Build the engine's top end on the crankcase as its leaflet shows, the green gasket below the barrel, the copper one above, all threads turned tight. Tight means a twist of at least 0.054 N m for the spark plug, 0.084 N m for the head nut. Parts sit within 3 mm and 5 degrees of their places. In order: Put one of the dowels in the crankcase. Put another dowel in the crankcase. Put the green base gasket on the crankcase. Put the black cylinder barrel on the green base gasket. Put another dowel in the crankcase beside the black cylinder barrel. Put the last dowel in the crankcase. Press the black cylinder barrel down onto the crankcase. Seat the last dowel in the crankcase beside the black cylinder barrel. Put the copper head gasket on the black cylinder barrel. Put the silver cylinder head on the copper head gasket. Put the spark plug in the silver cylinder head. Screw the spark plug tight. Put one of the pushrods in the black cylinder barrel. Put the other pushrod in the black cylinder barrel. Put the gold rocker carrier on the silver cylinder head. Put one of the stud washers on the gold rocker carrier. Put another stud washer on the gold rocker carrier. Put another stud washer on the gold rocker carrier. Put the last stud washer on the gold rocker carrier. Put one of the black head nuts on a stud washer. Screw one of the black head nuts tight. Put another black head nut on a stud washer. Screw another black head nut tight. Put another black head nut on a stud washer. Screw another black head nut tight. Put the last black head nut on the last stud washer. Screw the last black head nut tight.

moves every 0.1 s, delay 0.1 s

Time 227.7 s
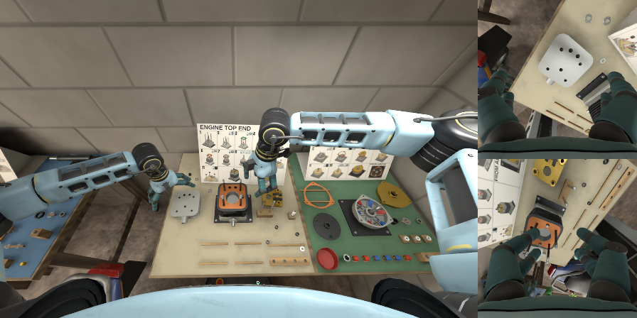C551 R515613316490599492547498412050t519469631i519534631m481535631r481466631e593549295 L434643321500600499582501558112t518579623i519422623m481422623r481579623e382567270 E500552

R565502486493463507500t500505500i500489500m500489500r500511500 L511529503501537500500
R563512486493463507500t500504500i500495500m500495500r500505500 L509531502501533500500
R559525487493465506500t500501500m500498500 L508532501501527500500
R550542489494471505500t500505499i500495499m500495499r500505499 L505531501501517500500
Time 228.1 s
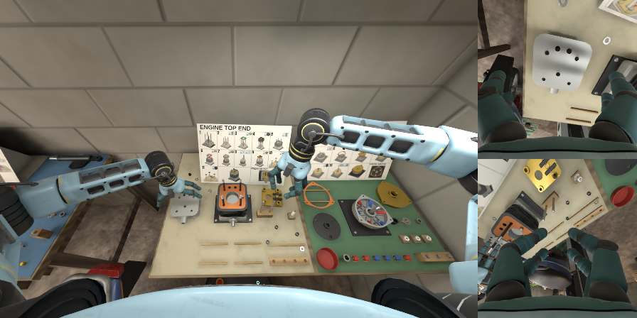C551 R536613312487597480579498439028t519478631i519522631m481523631r481478631e608551283 L437654323500600500598501519112t518580623i519420623m481421622r481579623e385572274 E500552

R540556491495477503500t500501500i500499500m500499500r500501500e508517488 L502527500
R530565493496482502500t500504499i500494499m500494499r500506499e501517497 L500518500
R524569494497486501500t500499500i500499500m500499500r500499500 Le503502503
R518565495498489501500r500499500
